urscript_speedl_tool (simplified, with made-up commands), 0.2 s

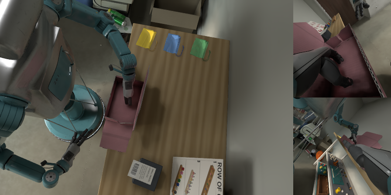R -249 1149 101, 27 88 39, 50 -47 73, 29, tips 56 104 74, 26 141 100, 4 153 102. L -17 1102 360, 0 100 0, -13 0 99, 65, tips 15 -6 124, 21 -86 125, 4 -86 125. Base. Camera 1919, 8 95 30, 100 -8 0

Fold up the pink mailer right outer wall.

right: speedl(in_tool([-0.051, -0.048, 0.184, -0.17, 0.01, -0.02]), a=5)
right: rq_move(177)
right: set_thumb([0.000, 0.000, 0.000])
right: set_index([0.000, 0.000, 0.000])
right: set_middle([0.000, 0.000, 0.000])
left: speedl(in_tool([0.000, 0.000, 0.000, 0.00, 0.00, 0.00]), a=5)
left: rq_move(87)
left: set_thumb([0.000, 0.010, -0.004])
left: set_index([0.000, 0.000, 0.000])
left: set_middle([0.000, 0.000, 0.000])
set_base([0.000, 0.000, 0.00])
